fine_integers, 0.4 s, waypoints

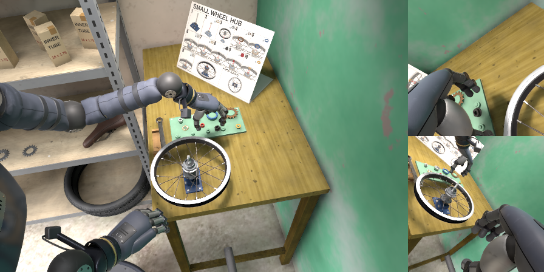R 348 22 202, 19 17 -97, 70 67 26, 45, tips 15 17 124, 21 77 125, 4 77 125, -12 77 122, -27 80 109. L 566 397 111, 1 0 -100, -99 -12 -1, 65, tips 15 -7 124, 24 -86 125, 7 -87 125, -10 -40 66, -21 -39 59. Base. Camera 475 -289 897, 6 63 -77, 98 -17 -6
34785,2196,20162,11805,27718,3574,4453,1516,1743,12407,2092,7668,12522,412,7723,12490,-1239,7744,12174,-2748,7955,10945,56559,39722,11053,-23461,20837,-177,6460,1486,-688,12421,2352,-8634,12530,659,-8661,12506,-982,-4013,6601,-2101,-3915,5923,0,0,0

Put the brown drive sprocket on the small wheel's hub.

34798,2196,20132,11805,27726,3569,4481,1528,1710,12410,2089,7722,12519,413,7730,12486,-1242,7725,12171,-2745,7951,10948,64437,50826,5977,-25794,17724,-161,6499,1559,-633,12422,2348,-8668,12514,655,-8669,12503,-988,-4002,6598,-2128,-3899,5863,-11,0,0
